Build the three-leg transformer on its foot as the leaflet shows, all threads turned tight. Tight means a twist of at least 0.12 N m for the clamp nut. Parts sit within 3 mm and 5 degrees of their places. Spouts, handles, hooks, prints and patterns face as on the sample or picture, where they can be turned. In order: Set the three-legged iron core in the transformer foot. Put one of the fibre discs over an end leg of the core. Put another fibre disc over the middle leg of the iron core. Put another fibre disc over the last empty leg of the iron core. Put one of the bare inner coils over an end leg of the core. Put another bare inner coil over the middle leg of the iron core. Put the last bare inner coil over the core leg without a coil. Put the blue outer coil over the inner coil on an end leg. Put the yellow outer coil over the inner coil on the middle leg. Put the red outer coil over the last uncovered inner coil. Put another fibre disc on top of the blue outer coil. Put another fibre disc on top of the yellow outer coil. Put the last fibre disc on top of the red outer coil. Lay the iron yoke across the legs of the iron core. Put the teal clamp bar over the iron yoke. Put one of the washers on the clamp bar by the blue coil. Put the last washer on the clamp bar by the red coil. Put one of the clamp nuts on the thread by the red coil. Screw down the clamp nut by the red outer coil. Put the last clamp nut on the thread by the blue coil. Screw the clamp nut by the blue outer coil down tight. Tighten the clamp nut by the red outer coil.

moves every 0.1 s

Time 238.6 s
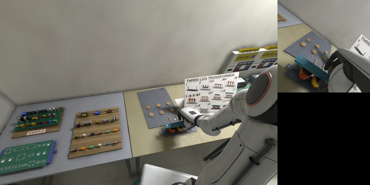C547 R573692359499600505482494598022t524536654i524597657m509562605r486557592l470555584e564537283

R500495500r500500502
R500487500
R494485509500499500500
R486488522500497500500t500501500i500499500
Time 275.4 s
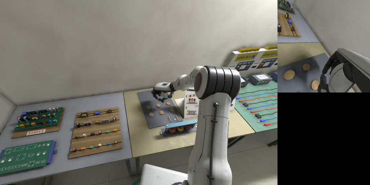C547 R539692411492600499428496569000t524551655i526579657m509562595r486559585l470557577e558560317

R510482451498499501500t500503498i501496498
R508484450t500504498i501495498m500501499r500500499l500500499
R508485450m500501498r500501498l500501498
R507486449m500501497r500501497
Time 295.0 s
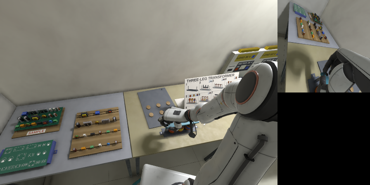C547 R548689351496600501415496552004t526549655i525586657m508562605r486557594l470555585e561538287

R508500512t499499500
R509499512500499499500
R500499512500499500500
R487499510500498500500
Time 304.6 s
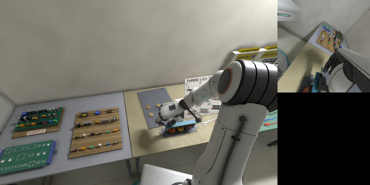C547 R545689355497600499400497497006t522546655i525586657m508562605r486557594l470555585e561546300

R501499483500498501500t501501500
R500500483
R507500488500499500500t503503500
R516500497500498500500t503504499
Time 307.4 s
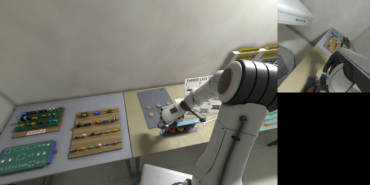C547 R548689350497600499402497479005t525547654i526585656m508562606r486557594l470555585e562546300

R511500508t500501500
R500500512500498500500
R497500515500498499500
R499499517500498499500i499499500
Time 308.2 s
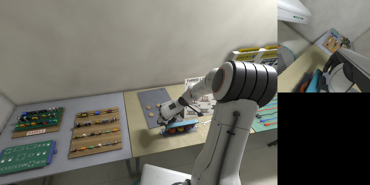C547 R546689357497600498403496476004t525548654i525586657m508562605r486557594l470555585e561549305

hold
hold
R495499496
R492499494i499500500
R496499490501500500500
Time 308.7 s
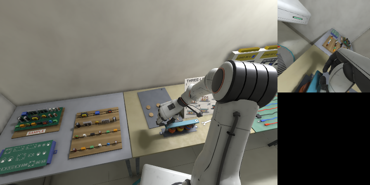C547 R544689356497600498403496476004t525548654i526586657m508562605r486557594l470555585e560548304

R504499487
R504499483
R502499483
R509501491
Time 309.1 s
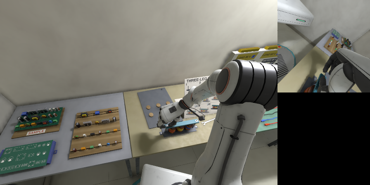C547 R546689351497600500403497476008t523545655i525586657m508562605r486557594l470555585e561546301

R516501500t502504499
R511500508t501501500
R500499511
R497499515t499500500
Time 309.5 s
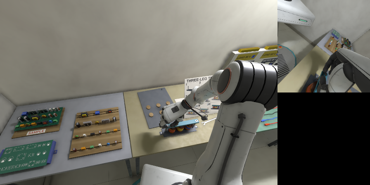C547 R549689353496600499403496476005t525548655i525587657m508562606r486557594l470555585e563548303

R498499516i500498499
R491500507
R483500497
R489499490
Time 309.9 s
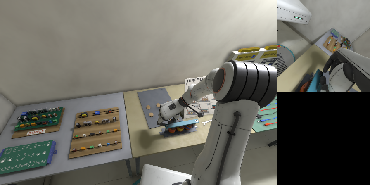C547 R545689356497600499403496476004t524548655i525586657m508562606r486557594l470555585e561548304

R501499486
R504499483t502500500i501500500
R503499483t504502499
R509500490
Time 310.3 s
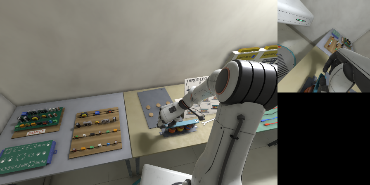C547 R546689351497600499403497476008t524545655i526586657m508562606r486557594l470555585e561546301

R517500500
R511500508t500501500i499500500
R500500512
R496500514t499500500
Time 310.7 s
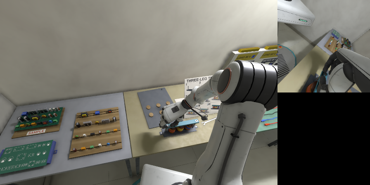C547 R549689353496600499403496476005t525548655i526587657m508562606r486557594l470555585e563548303

R498499516i499498499
R491499507
R483499497i500498499
R489499490i500499500
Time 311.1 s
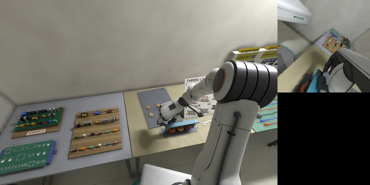C547 R545689356497600499403496476005t524548654i525586657m508562605r486557594l470555585e561548304

R500499486
R504499483
R503499482
R510500490t503503500
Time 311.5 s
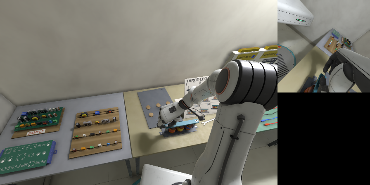C547 R546689351497600499403497476008t523545655i525586657m508562605r486557594l470555585e561546301

R517501501t503504499
R511500508t501501500i501499500
R500500511
R496499515t499499500
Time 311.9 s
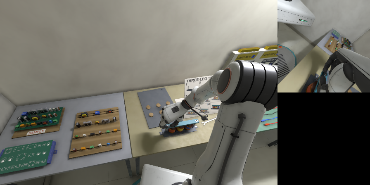C547 R549689353496600499403496476005t525548655i526587657m508562606r486557594l470555585e563548303

R498499517i499499499
R496500509i499498499
R493500501
R494498499
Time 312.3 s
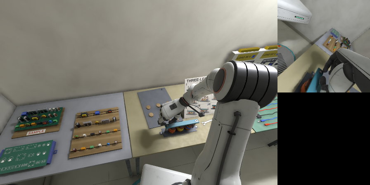C547 R547689357497600499403496476005t525548655i525586657m508562606r486557594l470555585e562549305

R497498499
hold
hold
R500489499500501500500t500499500i500501500
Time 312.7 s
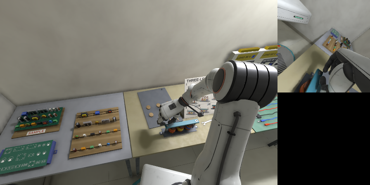C547 R546689357497600499403497476005t525548655i525586657m508562605r486557594l470555585e561549304

R501479499500503500500
R502475503500509501500
R503477509500516501500
R504481517500518500500
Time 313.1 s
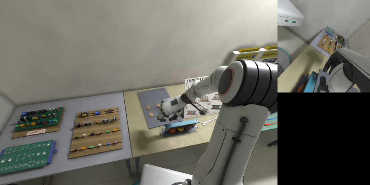C547 R547680359496600500401496489006t524547655i525587657m508562606r486557594l470555585e561544298

R505485521500518500500
R506488523500519501500
R506489524500519501500
R506490524501518501500
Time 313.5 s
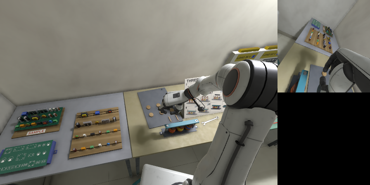C547 R549674369495600499402496517006t524547655i525587657m508562606r486557594l470555585e561543296

R505491525501518500500
R505492525501518500500
R505493525501518500500
R505493525501519500500
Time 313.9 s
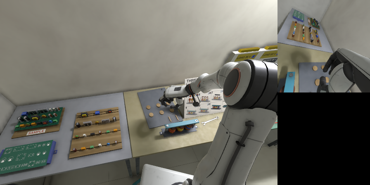C547 R551671381495600500410495543007t524547655i525587657m508562606r486557594l470555585e561543296

R504493526501519500500
R504494526502518500500
R504495526502518500500
R504495526501519500500
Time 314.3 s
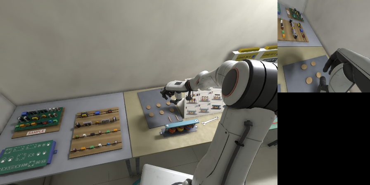C547 R553669392494600501426495567007t524547655i525587657m508562606r486557594l470555585e561543296

R504496526501519500500
R503496526502518500500
R503497526502518499500
R502498526501518499500
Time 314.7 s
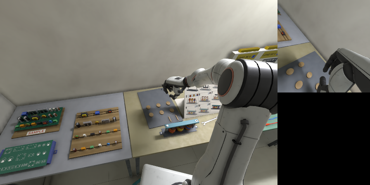C547 R554668404494600502447495585007t524547655i525587657m508562606r486557594l470555585e559544297

R502498526501519500500
R502499527501519500500
R502499526501518499500
R502500527501518499500
